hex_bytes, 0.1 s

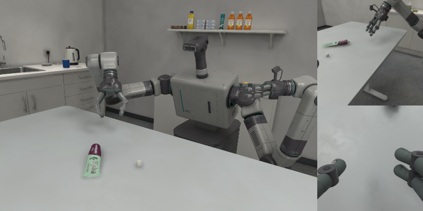R -181 300 882, 12 83 -54, -99 4 -15, 60, tips 0 -39 146, 12 38 146, -12 38 146. L 325 173 847, -100 7 6, 7 3 100, 126, tips 0 75 145, 12 -74 147, -12 -74 147. Camera 395, 1 28 96, 100 -4 0

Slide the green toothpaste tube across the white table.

8D78518A47DD7997E886D8008008008008008008008008007FF8007FB800800800000800800800800800800800800800
